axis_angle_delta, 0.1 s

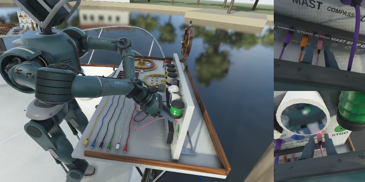R 633 -191 1054, 81 0 -59, 0 -100 0, 27. L 609 -47 944, 81 -1 -59, -1 -100 0, 27. Base. Camera 516 -734 1494, -6 85 -52, 99 10 6

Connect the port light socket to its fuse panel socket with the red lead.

right position: -2.8 0.0 0.8
left position: -3.9 0.0 0.6; rotation: 0.10 -0.79 0.60 0.1
base: 0.0 0.0 0.0
